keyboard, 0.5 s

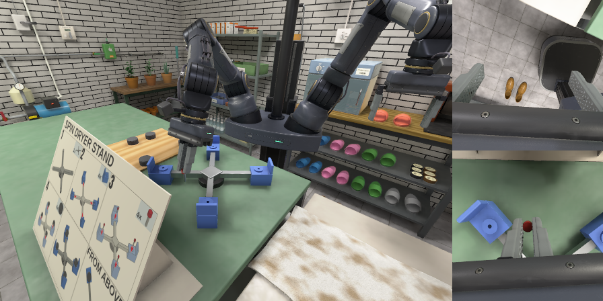R -104 296 441, -20 94 -28, -82 -1 57, 12. L 474 182 527, 0 100 0, -92 0 39, 110. Base. Camera 1250, 1 48 88, 100 -2 0

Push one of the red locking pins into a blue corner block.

R> d55 f26 s34 x11 L> d1
